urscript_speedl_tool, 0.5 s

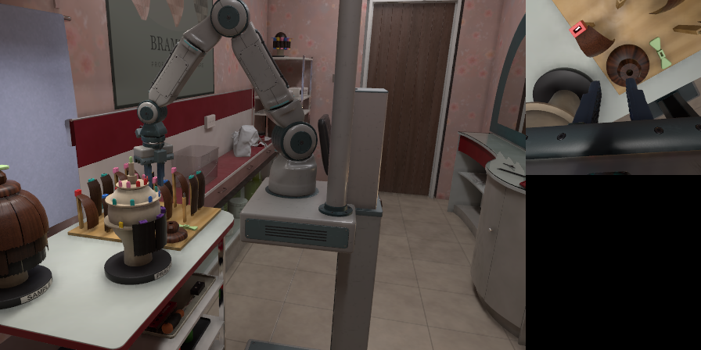R -329 357 1158, -3 100 4, 67 -1 74, 29. Base. Camera 1355, 0 27 96, 100 -2 0

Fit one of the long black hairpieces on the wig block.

speedl(in_tool([0.229, 0.045, 0.031, 0.04, 0.00, -0.51]), a=5)
rq_move(187)
set_base([0.000, 0.000, 0.000])
